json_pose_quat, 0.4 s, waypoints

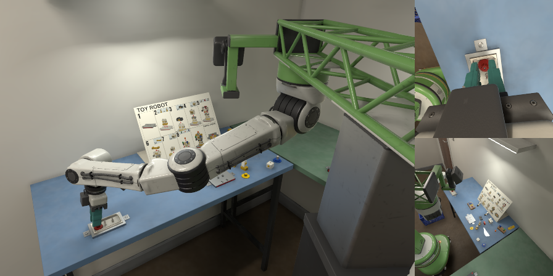R 283 652 44, -10 15 -98, 85 52 0, 18. Base. Camera -423 299 733, 88 -4 -47, -4 -100 1
{"arm": {"position": [0.283, 0.652, 0.044], "rotation": [0.080, -0.487, -0.869, -0.043], "gripper": 0.018}, "base": [0.000, 0.000, 0.000]}

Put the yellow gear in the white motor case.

{"arm": {"position": [0.357, 0.528, 0.072], "rotation": [0.053, -0.485, -0.873, -0.027], "gripper": 0.022}}
